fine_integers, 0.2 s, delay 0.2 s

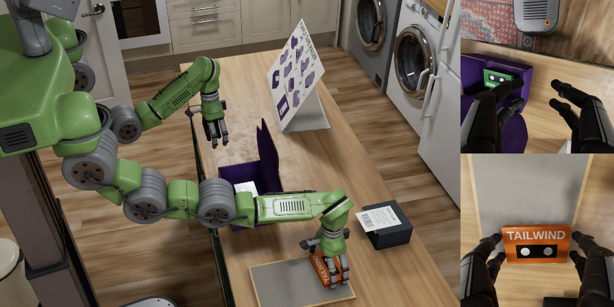R 631 -319 901, 0 0 -100, 3 100 0, 115, tips 18 -66 147, 18 65 148, -18 65 148, -18 -65 148. L 478 203 1024, 0 -21 -98, -1 98 -21, 43, tips 18 29 147, 18 -29 147, -18 -29 147, -18 29 147. Base. Camera 125 -1077 2112, 22 72 -66, 94 -34 -5
63068,-31940,90144,415,31370,39,11518,1828,-6613,14741,1842,6505,14771,-1842,6491,14783,-1842,-6473,14769,47824,20330,102363,-131,31245,-3238,4285,1829,2939,14653,1842,-2946,14665,-1842,-2942,14668,-1842,2940,14669,0,0,0

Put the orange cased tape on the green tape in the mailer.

63095,-31889,89589,414,31342,34,12110,1828,-6780,14724,1842,6949,14589,-1842,6962,14600,-1842,-6899,14561,47817,20339,102366,-130,31249,-3226,4283,1829,2935,14650,1842,-2920,14662,-1842,-2984,14667,-1842,2960,14668,0,-7,-2
